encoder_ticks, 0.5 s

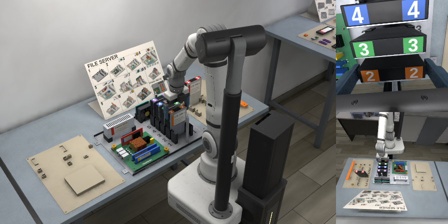R joints 18 8 132 0 41 -11, 397 -110 135, -1 1 -100, -13 -99 0, 110. Torso joints 508. Base. Camera -610 945 1208, 57 -57 -59, -71 -70 -1
2256,2133,3555,2051,2510,1920,110,508,0,0,2048

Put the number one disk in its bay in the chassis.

2301,2122,3474,2050,2602,1876,110,508,0,0,2048
